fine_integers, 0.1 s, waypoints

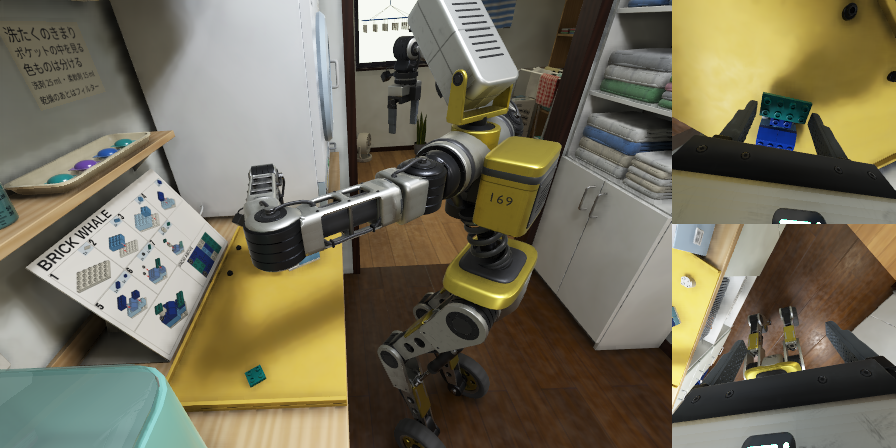R 311 -142 290, 0 0 -100, 0 -100 0, 110. L 378 351 68, 0 0 -100, 95 -31 0, 72. Base. Camera -214 734 571, 59 -61 -53, -74 -67 -6
31075,-14169,29034,-31411,0,-10,11000,37778,35090,6835,-25357,-18503,3,7185,0,0,0

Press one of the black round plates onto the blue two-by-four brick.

31046,-14294,29018,-31412,-1,-8,11000,38151,35424,8335,-25414,-18428,65,6485,17,9,1
